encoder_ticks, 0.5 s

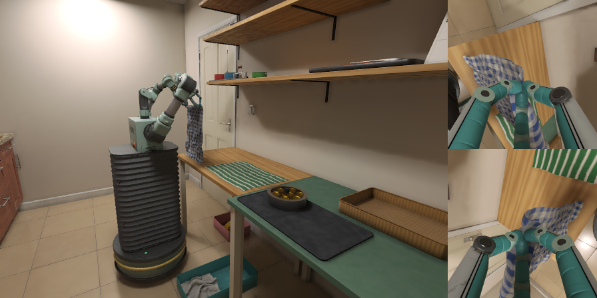R joints 151 23 -94 105 -103 108 62, 412 -58 450, 62 0 -79, -76 26 -59, 0, tips 0 -7 147, 9 6 147, -4 2 145. L joints 149 44 -92 112 -112 119 44, 412 205 450, 62 0 -79, 76 26 60, 0, tips 0 7 147, 7 -5 146, -7 -5 147. Torso joints 261. Base. Camera -319 -1680 546, 49 84 -24, 86 -50 1
3761,2307,978,3244,871,3279,2752,0,0,-7,147,9,6,147,-4,2,145,3742,2552,1007,3324,776,3400,2545,0,0,7,147,7,-5,146,-7,-5,147,261,0,0,2048

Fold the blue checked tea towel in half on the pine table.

3687,2300,943,3220,829,3229,2750,27,0,17,131,-18,-11,124,23,-13,123,3658,2545,984,3302,737,3337,2554,28,0,-17,131,-21,11,124,23,13,122,261,0,0,2048
